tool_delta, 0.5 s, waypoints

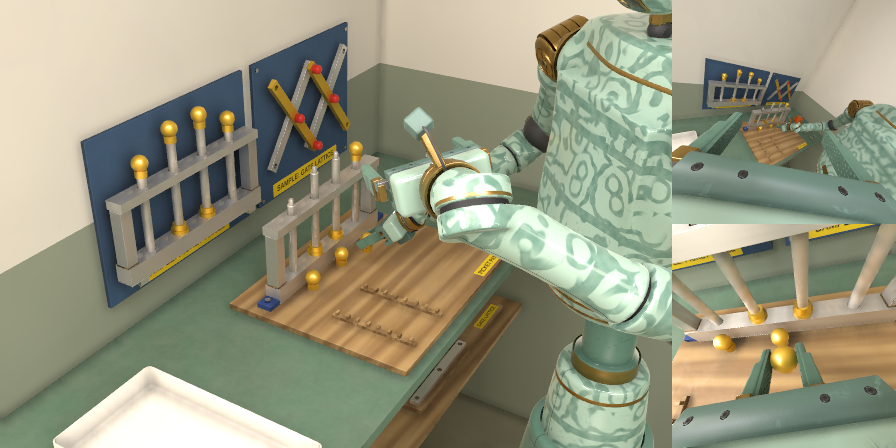R 67 965 1634, -71 63 32, 41 1 91, 32. L 97 436 932, -20 19 96, 95 -20 24, 110. Base. Camera 1057, 0 49 87, 100 0 0

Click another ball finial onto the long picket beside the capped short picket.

R673523425491500507490 L500500500 B500500500
